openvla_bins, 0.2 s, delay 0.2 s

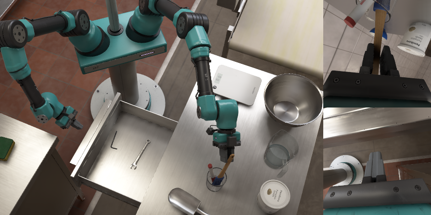R -392 90 1845, 66 58 49, -38 81 -44, 0. L 253 198 1510, 3 99 12, 93 -7 35, 16. Camera 1774, 0 -48 -88

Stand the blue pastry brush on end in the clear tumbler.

128 128 128 128 128 128 0 129 130 131 128 128 128 0
